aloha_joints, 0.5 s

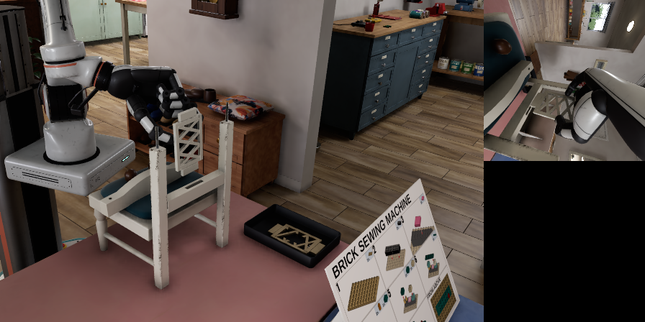R joints 50 -5 119 -83 -75 28, 565 -252 1071, 79 -29 -54, 39 92 7, 37, tips 22 31 164, 24 115 165, 9 64 89, -14 61 79, -31 60 72. Torso joints 410. Base. Camera 955 -1099 1460, -26 86 -44, 95 31 5
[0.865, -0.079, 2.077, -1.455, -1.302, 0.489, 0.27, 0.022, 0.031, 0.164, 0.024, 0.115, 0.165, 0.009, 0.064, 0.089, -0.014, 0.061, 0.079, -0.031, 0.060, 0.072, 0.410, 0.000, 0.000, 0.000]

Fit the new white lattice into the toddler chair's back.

[0.816, 0.013, 1.912, -1.640, -1.270, 0.499, 0.16, 0.021, 0.056, 0.149, 0.028, 0.071, 0.146, 0.009, 0.064, 0.089, -0.014, 0.061, 0.079, -0.031, 0.060, 0.072, 0.410, 0.000, 0.000, 0.000]
